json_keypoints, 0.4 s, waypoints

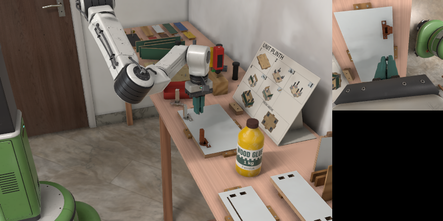R 661 -131 111, 0 0 -100, -99 -10 0, 8. Camera 204 -1327 864, 23 83 -51, 96 -28 -3
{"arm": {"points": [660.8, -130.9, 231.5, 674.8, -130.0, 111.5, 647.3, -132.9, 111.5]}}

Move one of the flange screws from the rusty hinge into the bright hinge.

{"arm": {"points": [644.8, 12.3, 238.6, 653.5, 17.5, 118.6, 636.5, 6.4, 118.6]}}
